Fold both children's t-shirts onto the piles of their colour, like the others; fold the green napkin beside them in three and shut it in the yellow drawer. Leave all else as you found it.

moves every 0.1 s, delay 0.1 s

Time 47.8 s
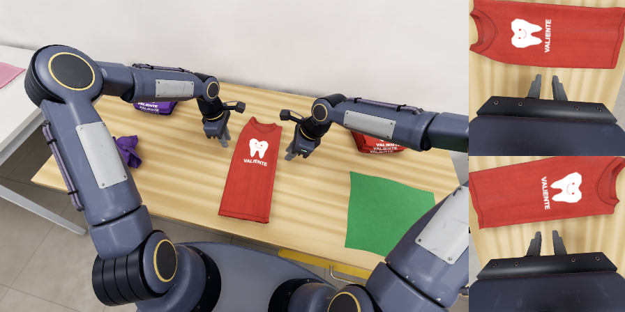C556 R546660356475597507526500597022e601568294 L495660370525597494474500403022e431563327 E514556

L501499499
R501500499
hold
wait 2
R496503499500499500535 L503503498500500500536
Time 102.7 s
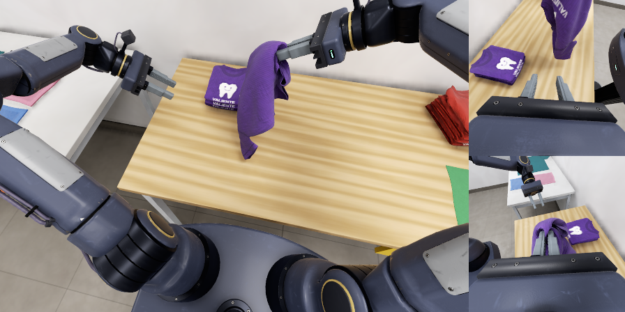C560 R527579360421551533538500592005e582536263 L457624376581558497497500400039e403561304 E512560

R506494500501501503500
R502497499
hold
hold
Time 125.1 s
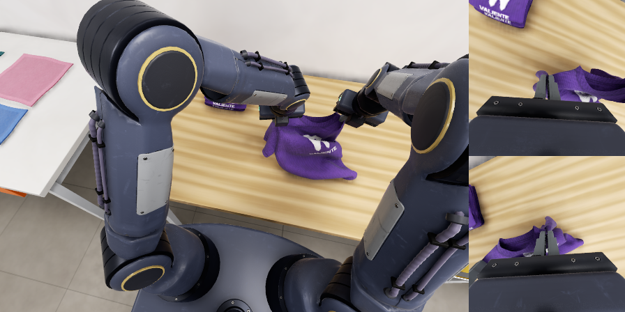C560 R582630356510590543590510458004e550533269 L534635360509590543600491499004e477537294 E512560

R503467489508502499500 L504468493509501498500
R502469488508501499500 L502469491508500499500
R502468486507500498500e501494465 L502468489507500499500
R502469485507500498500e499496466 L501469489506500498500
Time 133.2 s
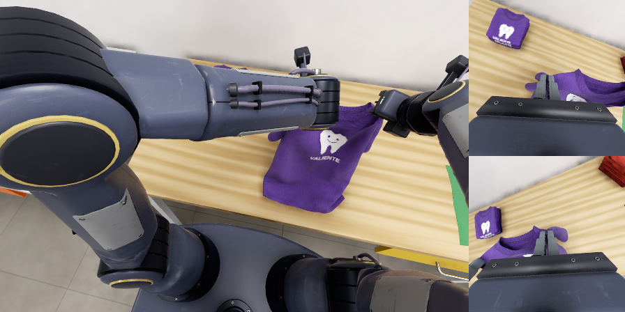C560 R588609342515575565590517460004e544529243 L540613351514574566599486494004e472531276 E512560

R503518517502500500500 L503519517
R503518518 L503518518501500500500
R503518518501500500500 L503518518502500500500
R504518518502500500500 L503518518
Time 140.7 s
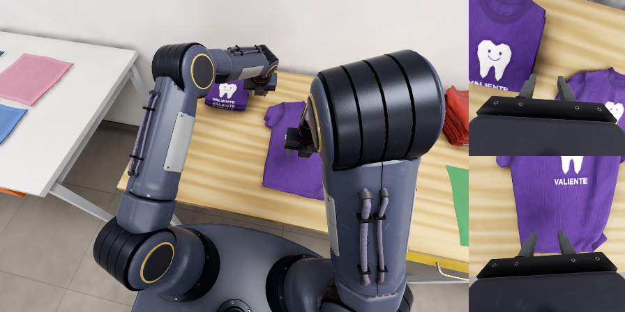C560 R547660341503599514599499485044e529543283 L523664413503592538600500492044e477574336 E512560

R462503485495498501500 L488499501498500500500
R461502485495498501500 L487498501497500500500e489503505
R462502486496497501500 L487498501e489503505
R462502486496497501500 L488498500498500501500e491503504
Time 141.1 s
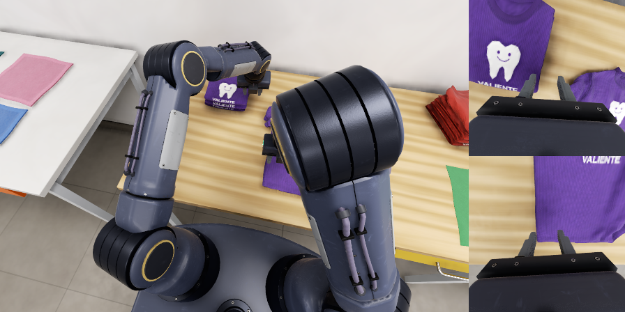C560 R529662334502600507599499489044e521544279 L517664414503594534600500492044e472574338 E512560

R463503486496498501500 L489499500498500501500e493503503
R466502487496498501500 L489498501498500500500
R470502488496498501500 L490499500498500500500
R477501491497498501500 L493499499
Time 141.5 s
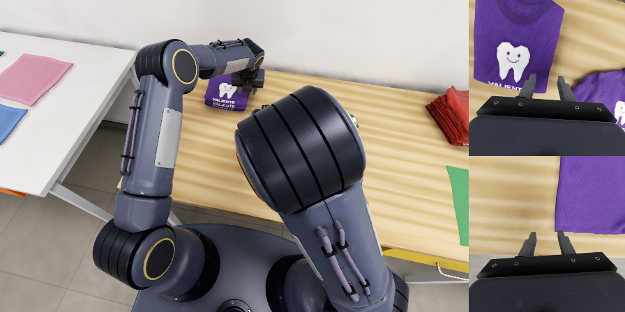C560 R517663330501600502600500492044e514547275 L513664415503595532600500492044e469575339 E512560

R485501493e491505497 L496499499499500500500
R493500496 L498499499
hold
hold
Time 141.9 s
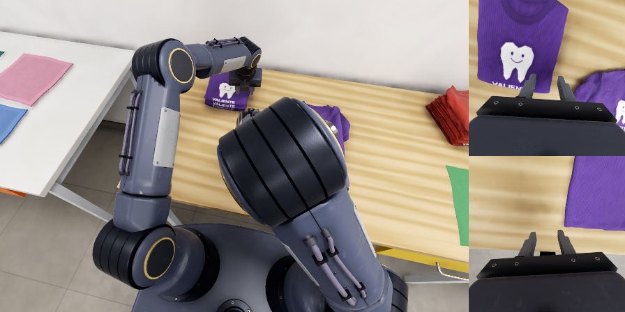C560 R513663328500600501600500493044e511548274 L512663415503595531600500492044e468575339 E512560

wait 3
L501499499
hold
R501499500
hold
hold
B500499499
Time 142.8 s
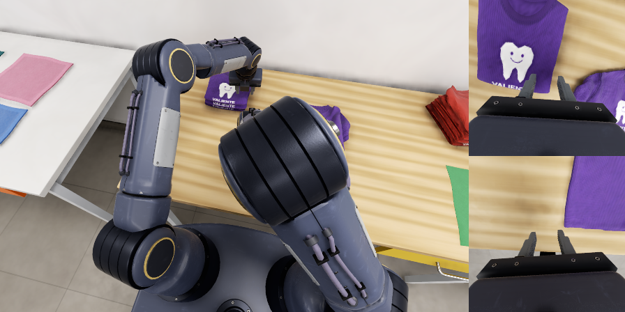C560 R513663328500600501600500493044e511547274 L512663415503595531600500492044e468575339 E512560

B503491492
B507476480
L504499499 B511462468
B513454461
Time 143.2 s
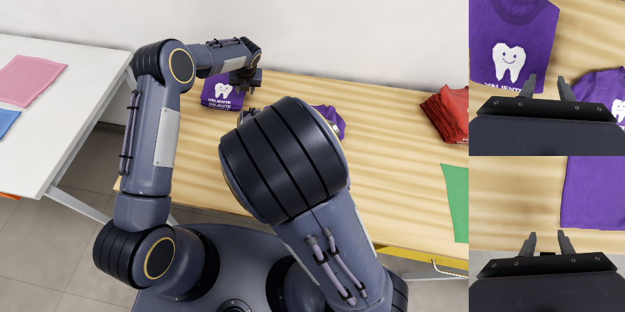C560 R514663329501600501600499493044e517547274 L513663415503595531600499492044e475575340 E512560

B513455462
B510464470
B506478482
hold
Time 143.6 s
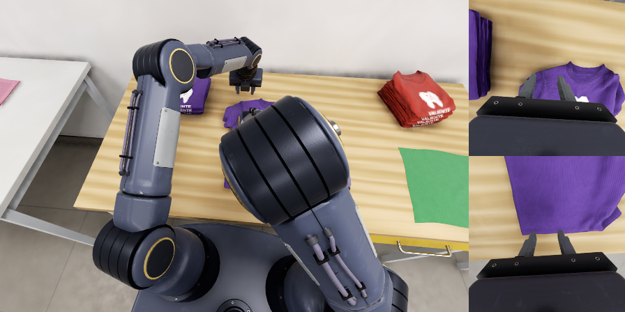C560 R512663328500600501600500493044e511547273 L511663415502595531600500492044e468574339 E512560

hold
hold
R501500499
hold
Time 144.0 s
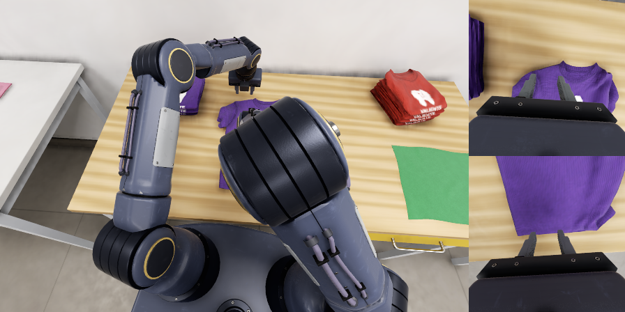C560 R513663328500600501600500493044e512547274 L512663415503595531600500492044e469575339 E512560

hold
hold
hold
R499504498 L501504500
R497510497 L502509500
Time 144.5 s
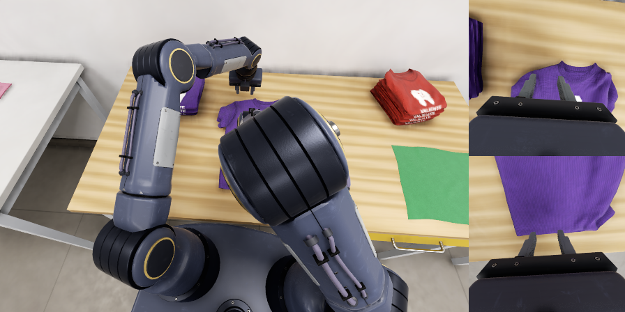C560 R513663328500600501600500493044e511548274 L512663415503595531600500492044e469575339 E512560

R495516496 L503515501499500500500
R494520495 L504519502
R493522494 L504521502499500500500
R493522494 L504520502499500500500
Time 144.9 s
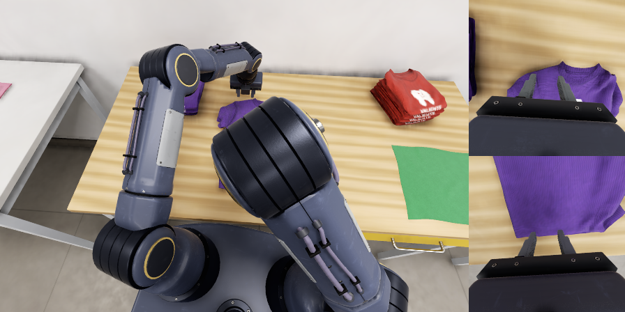C560 R510671327500600500600500493044e508552278 L513671416503596530600500492044e471581341 E512560

R494519494 L504518502499499500500
R495516495 L504516502
R496513496 L503512501499500500500
R497509497 L502508500
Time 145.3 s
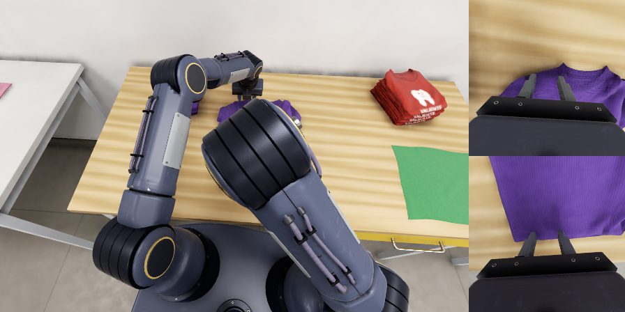C560 R508679325500600500600500492044e506556281 L514679417502596528600500493044e473587343 E512560

L501503499
hold
R500500499
R500500499499500500500 L500499499
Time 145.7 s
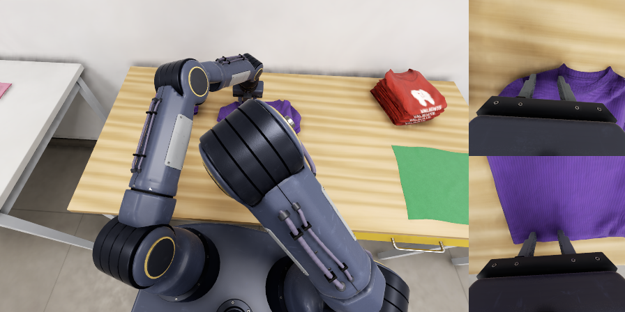C560 R507681325500600501600500493044e505556281 L515680417502596527600500492044e473588343 E512560

hold
hold
hold
R500500499 L500500499
R500501499 L500502500
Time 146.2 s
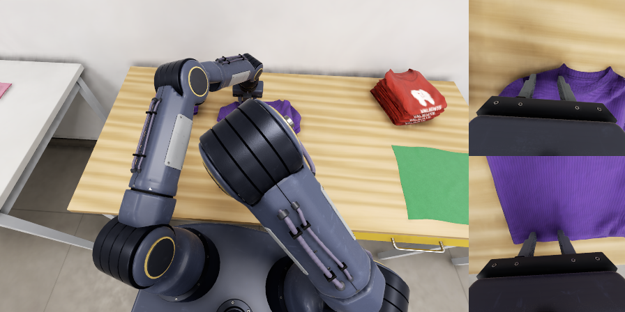C560 R507681325500600500600500493044e505556282 L515680417503596527600500492044e473588343 E512560

R500502499 L500503500
R501502499 L501502500
R501502499 L501502500
R500502499 L501502500
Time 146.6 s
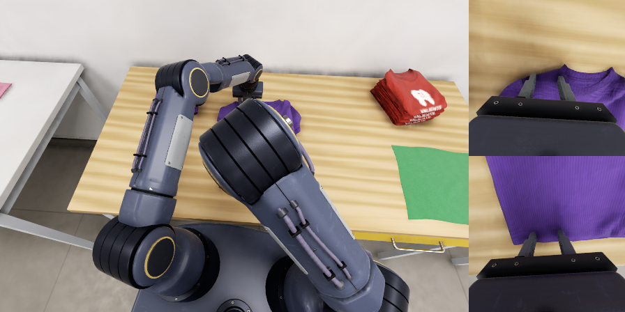C560 R507682325500600500600500493044e505557282 L515682418503596527600500492044e474590344 E512560

R500502499 L500502500
R501502499 L500503499
R501502499
R500503499
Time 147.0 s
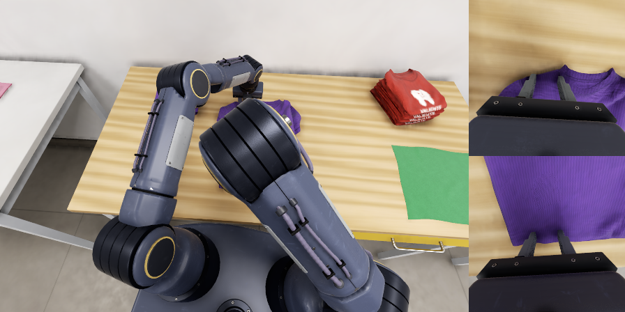C560 R507683325500600500600500493044e505558283 L515682418503596528600500492044e474590344 E512560

hold
R501502499
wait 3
R501501499500500500490 L500503499500500500490
R501501499500500500490 L500502499500500500490
R501502499500500500490 L500502499500500500490
hold
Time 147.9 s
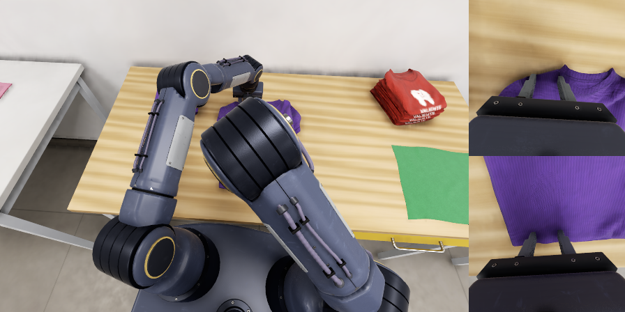C560 R507683325500600500600500493043e505557284 L515682418502596528600500492037e474590344 E512560

L500503499500500500490
R500501499501500500490 L500503499500500500490
R500502499501500500490 L500502499500500500490
R500502499500500500490 L500502498500500500490
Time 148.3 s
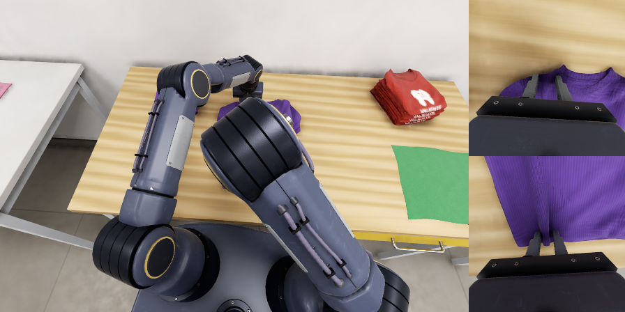C560 R507683325500600500600500493024e505557284 L515682418502596528600500492030e474590344 E512560

R500501499500500500490 L500503498500500500490
R501502499500500500493 L500503498500500500490
R501502499500500500493 L500503498500500500490
L500503499500500501492
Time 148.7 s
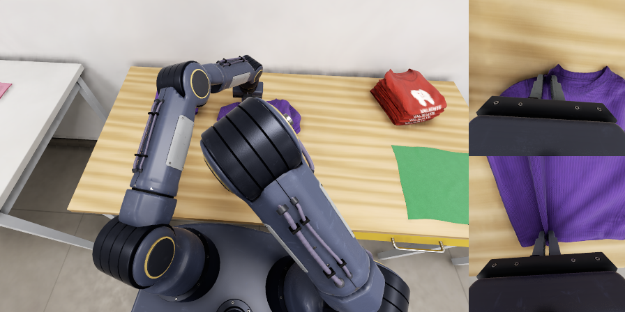C560 R507683325500600500600500492006e506557284 L515682418503596528600499492015e474590344 E512560

L500502499499500501493
L500503498499500500493
L500503498500500500495
hold
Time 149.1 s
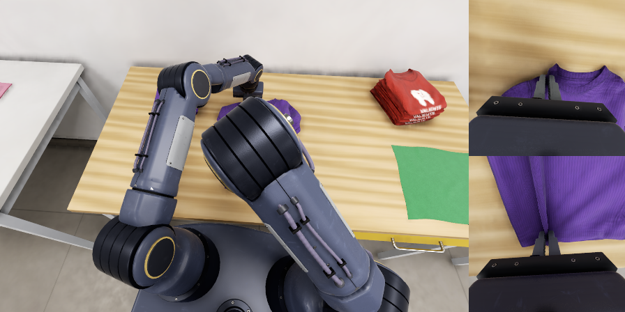C560 R507683325500600500600500492007e506557284 L515682418502596528600500492005e474590344 E512560

hold
hold
hold
hold
hold
hold
hold
L499504499
hold
L500503498
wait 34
R502496498 L501498498
R505490497 L503492498
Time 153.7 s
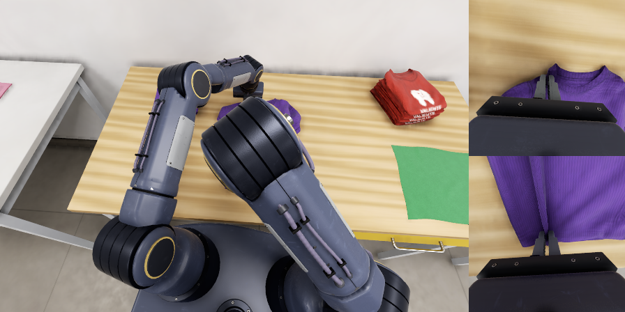C560 R507683325500600500600500492006e506557283 L515682418502596528600500492005e474590344 E512560

R507481497500500500495 L505483498
R509475496 L507476497
R509472496 L508472497500500499500
R508473496500500499500 L507472497500500498500
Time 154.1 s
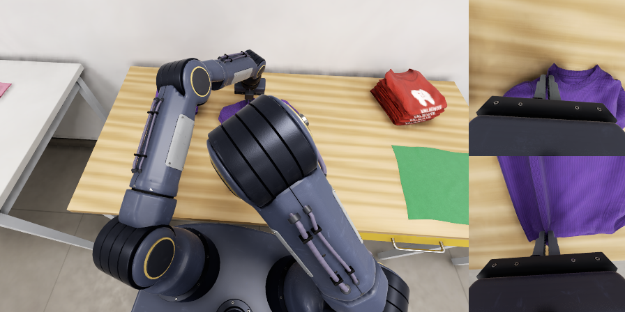C560 R510674324500600500600500492006e510550277 L517675418502596528600500492004e475585342 E512560

R507472496 L506471497501500498500
R505471496 L506471497501500497500
R505472496 L506471497501500497500
R505472497e507489482 L505472496501500497500
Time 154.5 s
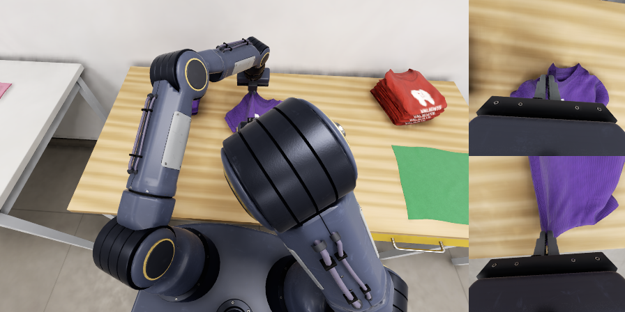C560 R513662322500600500600500492003e514544269 L520663417506596528600496492004e473579340 E512560

R506472497e508490482 L505471496502500497500
R505472496e509490483 L505471496502500496500
R505472496 L506472496501500496500
R505472496 L506472497501500497500
